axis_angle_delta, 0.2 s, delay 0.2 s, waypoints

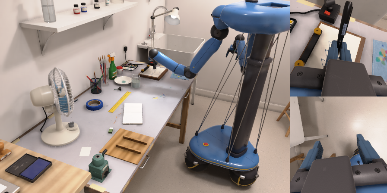R 364 -410 861, 36 -24 -90, -80 -57 -16, 80. L 633 287 877, 57 -57 -60, -73 -68 -5, 9. Base. Camera -941 1589 1660, 70 -53 -48, -60 -80 2

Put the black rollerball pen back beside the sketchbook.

right position: 0.0 0.0 0.0; rotation: 0.45 -0.77 0.46 0.5; gripper: 8.1
left position: -6.4 7.9 -0.3; rotation: 0.93 0.18 -0.33 12.6; gripper: 0.0
base: 0.0 0.0 0.0
